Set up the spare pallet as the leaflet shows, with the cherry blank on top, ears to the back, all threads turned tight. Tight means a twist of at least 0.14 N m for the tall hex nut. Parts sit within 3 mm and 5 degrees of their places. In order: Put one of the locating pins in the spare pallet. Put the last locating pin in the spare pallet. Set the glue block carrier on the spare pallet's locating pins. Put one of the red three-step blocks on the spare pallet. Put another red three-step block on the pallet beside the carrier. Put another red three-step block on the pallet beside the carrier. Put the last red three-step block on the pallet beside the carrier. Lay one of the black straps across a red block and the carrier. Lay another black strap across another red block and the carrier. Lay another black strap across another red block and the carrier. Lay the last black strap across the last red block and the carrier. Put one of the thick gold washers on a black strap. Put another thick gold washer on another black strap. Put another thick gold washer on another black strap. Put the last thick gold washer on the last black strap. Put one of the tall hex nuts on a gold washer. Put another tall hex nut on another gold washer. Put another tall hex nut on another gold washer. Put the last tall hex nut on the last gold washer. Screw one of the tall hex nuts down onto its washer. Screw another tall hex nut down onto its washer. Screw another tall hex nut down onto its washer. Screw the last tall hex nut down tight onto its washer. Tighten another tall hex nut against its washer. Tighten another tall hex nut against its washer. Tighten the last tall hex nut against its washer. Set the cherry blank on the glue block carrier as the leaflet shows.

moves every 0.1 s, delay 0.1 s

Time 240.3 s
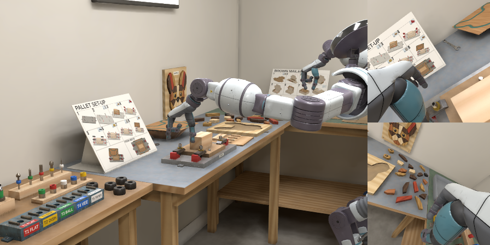C511 R681591981500600500425500566014t522534653i523582655m508555593e811570985 L494623775500600500590500456062t522499653i521388654m509446592e612585704

Lt500491500i500511500
Lt500489500i500511500
Lt500489500i500511500
Lt500490500i501511500
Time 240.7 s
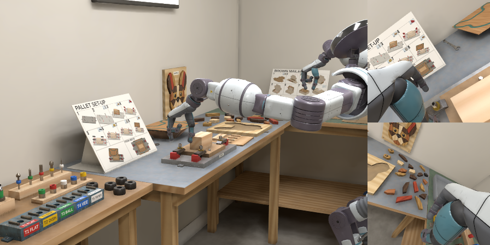C511 R681591981500600500425500566014t522534653i523582655m508555593e811570985 L494623775500600500590500456046t522489653i521400655m509446592e612585704

Lt500490500i501511500
Lt500490500i501511500
Lt500490500i501510500
Lt500490500i501505500
